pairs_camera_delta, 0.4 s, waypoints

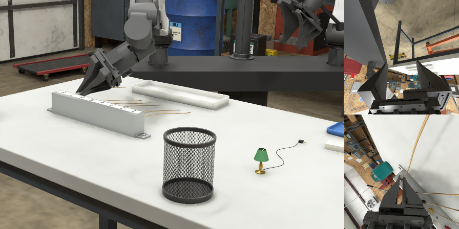R -210 -50 1328, -81 56 -16, 58 79 -18, 8. L 351 -209 1657, -64 76 12, 33 41 -85, 75. Camera 389, 3 -95 -30

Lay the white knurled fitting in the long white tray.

R: position x=+1 y=-27 z=-4 rotation rx=-2.8 ry=-5.0 rz=-16.5 grip=-5 | L: position x=+0 y=+0 z=+0
